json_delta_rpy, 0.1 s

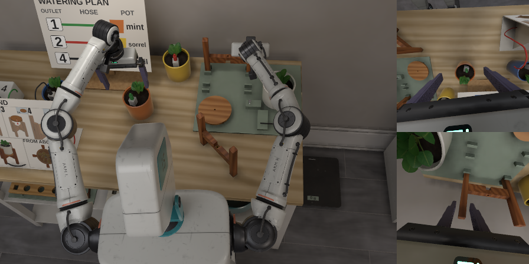R 789 -265 177, 69 -6 -72, 9 100 0, 42. L 583 176 252, 0 0 -100, 0 100 0, 128. Base. Camera -232 -167 1354, 49 7 -87, 1 -100 -8

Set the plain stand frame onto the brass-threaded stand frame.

{"right": {"grip": 0.02}}
